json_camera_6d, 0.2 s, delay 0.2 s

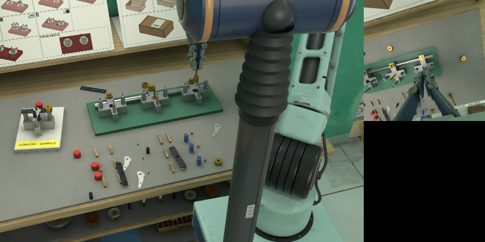R 41 -166 1438, -2 76 65, 95 -19 25, 4. Camera 979, 2 -75 -66
{"arm": {"position": [0.041, -0.166, 1.438], "rotation": [-0.309, -0.628, 0.715, 0.951, -0.187, 0.247], "gripper": 0.004}}

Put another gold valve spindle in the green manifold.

{"arm": {"position": [0.041, -0.147, 1.455], "rotation": [-0.308, -0.636, 0.708, 0.951, -0.184, 0.249], "gripper": 0.000}}
